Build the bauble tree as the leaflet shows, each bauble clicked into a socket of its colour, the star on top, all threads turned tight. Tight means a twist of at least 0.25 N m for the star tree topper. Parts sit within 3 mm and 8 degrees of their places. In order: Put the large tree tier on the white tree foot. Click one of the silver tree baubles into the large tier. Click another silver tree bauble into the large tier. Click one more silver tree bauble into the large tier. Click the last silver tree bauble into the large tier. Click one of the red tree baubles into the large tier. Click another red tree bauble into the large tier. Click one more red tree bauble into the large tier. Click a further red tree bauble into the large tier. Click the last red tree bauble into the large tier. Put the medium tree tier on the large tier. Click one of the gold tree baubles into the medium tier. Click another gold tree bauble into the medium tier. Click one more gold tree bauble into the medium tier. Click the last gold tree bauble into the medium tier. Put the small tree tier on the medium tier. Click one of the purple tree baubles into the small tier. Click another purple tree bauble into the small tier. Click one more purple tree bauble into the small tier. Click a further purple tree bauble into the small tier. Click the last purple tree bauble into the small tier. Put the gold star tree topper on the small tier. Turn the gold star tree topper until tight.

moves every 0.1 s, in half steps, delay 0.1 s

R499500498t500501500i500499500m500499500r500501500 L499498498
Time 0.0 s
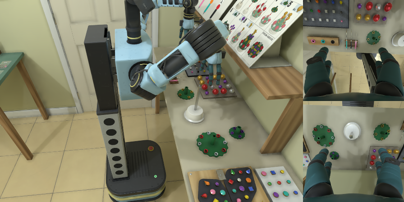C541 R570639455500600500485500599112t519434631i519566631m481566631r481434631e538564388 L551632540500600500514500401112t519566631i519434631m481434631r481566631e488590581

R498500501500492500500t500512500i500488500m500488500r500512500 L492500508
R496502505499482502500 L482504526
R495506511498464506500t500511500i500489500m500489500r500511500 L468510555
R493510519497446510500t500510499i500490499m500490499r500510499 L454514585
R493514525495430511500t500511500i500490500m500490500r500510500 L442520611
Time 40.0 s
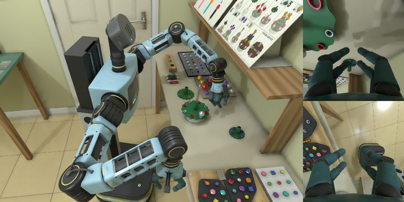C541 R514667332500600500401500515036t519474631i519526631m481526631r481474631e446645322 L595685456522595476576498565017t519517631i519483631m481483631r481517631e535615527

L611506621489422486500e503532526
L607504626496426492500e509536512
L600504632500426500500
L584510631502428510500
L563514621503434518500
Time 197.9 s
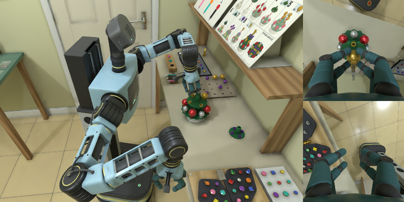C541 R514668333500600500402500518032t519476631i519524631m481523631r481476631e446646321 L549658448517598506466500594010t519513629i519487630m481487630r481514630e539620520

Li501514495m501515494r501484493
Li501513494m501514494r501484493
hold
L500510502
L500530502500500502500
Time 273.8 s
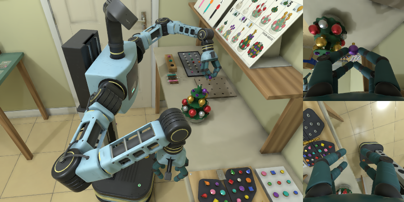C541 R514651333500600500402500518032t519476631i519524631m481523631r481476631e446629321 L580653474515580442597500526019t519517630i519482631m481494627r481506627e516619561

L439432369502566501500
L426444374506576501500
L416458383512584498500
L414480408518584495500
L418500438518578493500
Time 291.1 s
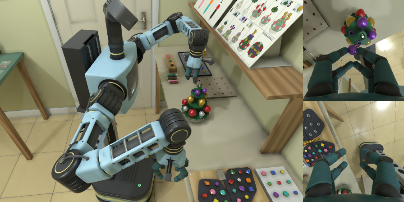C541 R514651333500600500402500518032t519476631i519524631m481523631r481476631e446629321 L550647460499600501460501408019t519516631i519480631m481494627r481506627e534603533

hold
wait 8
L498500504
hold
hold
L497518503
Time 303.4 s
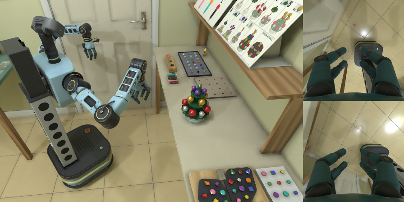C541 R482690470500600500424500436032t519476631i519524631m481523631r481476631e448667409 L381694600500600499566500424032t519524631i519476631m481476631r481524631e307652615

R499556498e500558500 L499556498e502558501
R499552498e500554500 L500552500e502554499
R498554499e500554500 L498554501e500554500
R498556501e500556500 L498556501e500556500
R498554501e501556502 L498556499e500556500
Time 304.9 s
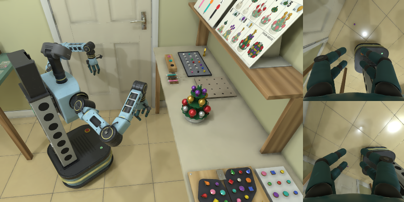C541 R483725469500600500424500436032t519476631i519524631m481523631r481476631e448702409 L381728600500600499566500424032t519524631i519476631m481476631r481524631e307687615

R498560501e501560502 L498560501e500562500
R498560501e502560501 L498560499e500562500
R498560501e501560502 L498560499e500562500
R498560499e500562500 L498562499e500562500
R499558498e501562502 L500560500e502560499
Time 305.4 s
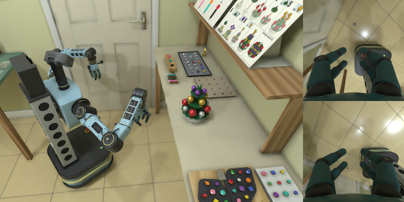C541 R482737469500600500424500436032t519476631i519524631m481523631r481476631e448714409 L381741600500600499566500424032t519524631i519476631m481476631r481524631e307700615

R499554498e502560501 L500556500e502560499
R500548500e503556503 L500548500e502556499
R498540501e503546503 L498540501e502548499
R498530501e502534501 L498530499e502534499
R498520501e501522502 L498522499e500524500
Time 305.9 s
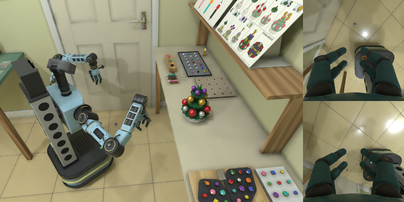C541 R483748469500600500424500436032t519476631i519524631m481523631r481476631e448726410 L381752600500600499566500424032t519524631i519476631m481476631r481524631e307711615

R498512501
hold
L500502500
hold
R499500498
hold
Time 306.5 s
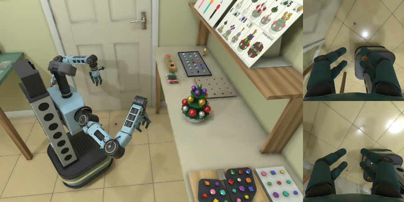C541 R482751469500600500424500436032t519476631i519524631m481523631r481476631e448728410 L381754600500600499566500424032t519524631i519476631m481476631r481524631e307714615

hold
R498502501 L498502501
R498508501e500510500 L498508501e500510500
R498522501e500522500 L498522501e500522500
R499536498e500538500 L498536499e500538500
R499552498e500550500 L499552498e500550500
R499564498e498560499 L499564498e500560500
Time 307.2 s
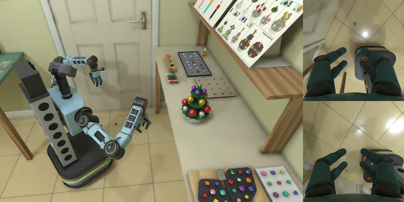C541 R482753469500600500424500436032t519476631i519524631m481523631r481476631e448731410 L381757600500600499566500424032t519524631i519476631m481476631r481524631e307717615

R498570501e498564499 L500570500e500564500
R498568501e499564498 L498570501e500566500
R498564501e500562500 L498564501e500564500
R500562500e500562500 L498562501e500562500
R500560500e500560500 L500560500e500560500
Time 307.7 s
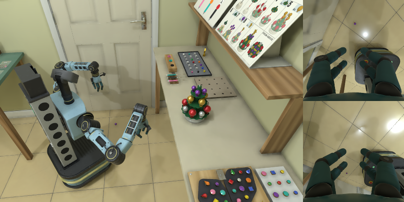C541 R482767469500600500424500436032t519476631i519524631m481523631r481476631e448744409 L381770600500600499566500424032t519524631i519476631m481476631r481524631e307729615

R500560500e500562500 L500560500e500562500
R498560499e500562500 L499560498e500562500
R498560499e500562500 L498560499e500562500
R498560499e500562500 L498562499e500562500
R500560500e501560502 L498560501e500562500
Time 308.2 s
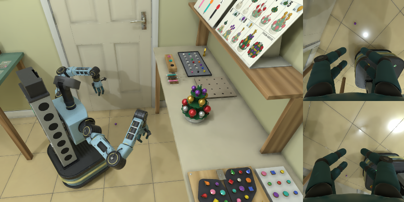C541 R482779469500600500424500436032t519476631i519524631m481523631r481476631e448756409 L381783600500600499566500424032t519524631i519476631m481476631r481524631e307742615

R500552500e503558503 L500554500e502560499
R500540500e503550503 L500542500e502550499
R498524501e503532503 Le502536501
hold
hold
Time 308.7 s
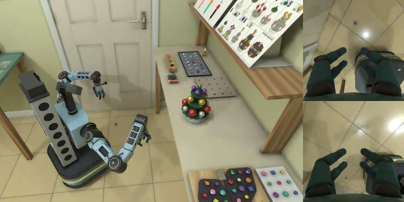C541 R482789469500600500424500436032t519476631i519524631m481523631r481476631e448767410 L381793600500600500566500424032t519524631i519476631m481476631r481524631e307753615

hold
hold
hold
L503518503497516503500t500505500i500496500m500495500r500505500
L508538506494532508500
L518568512492558515500i500496500
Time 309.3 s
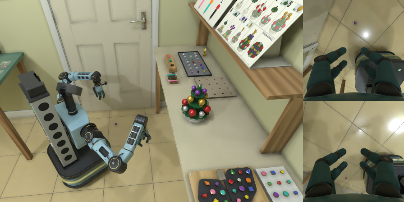C541 R482790470500600500424500436032t519476631i519524631m481523631r481476631e448767410 L381793600500600499565500424032t519524631i519476631m481476631r481524631e307754615

L525590516490580522500e560514514
L530612518491600527500e581516514
L533626520494612531500
L533634522499618534500
L535636519504620534500
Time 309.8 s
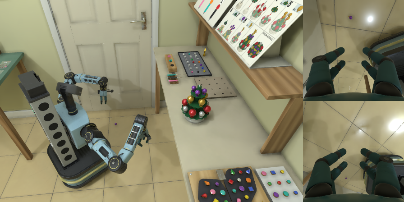C541 R482790470500600500424500436032t519476631i519524631m481523631r481476631e448767410 L385811603483598497516500401041t519529631i519472631m481471631r481529631e319757618

L535636519510622535500
L534636517515622531500e601538488
L534636517522624527500e593538484
Re501500502 L532636518527624523500e581538479
L532636518530624518500e569540478
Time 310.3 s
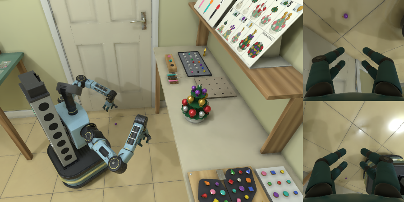C541 R482790469500600500424500436032t519476631i519524631m481523631r481476631e448767410 L391836607467592521444499417041t519529631i519472631m481471631r481529631e341764616

L530636518533624513500
L530634516536622509500
L528630517534618503500
L523614514530606498500
L518596512524588495500
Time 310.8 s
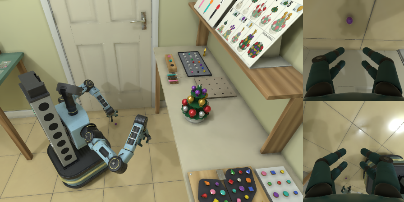C541 R482790469500600500424500436032t519476631i519524631m481523631r481476631e448768410 L399866613496578562400499494041t519529631i519472631m481471631r481529631e353774612

L512568507517566495500e498540492
L507546504511544495500e493532496
L505524503505526496500e488518501
hold
hold
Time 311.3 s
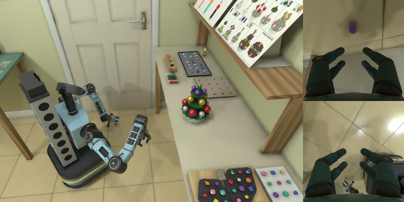C541 R482790469500600500424500436032t519476631i519524631m481523631r481476631e448768410 L402879614526570567407499537041t519529631i519472631m481471631r481529631e354781610

hold
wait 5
L502500499
hold
hold
hold
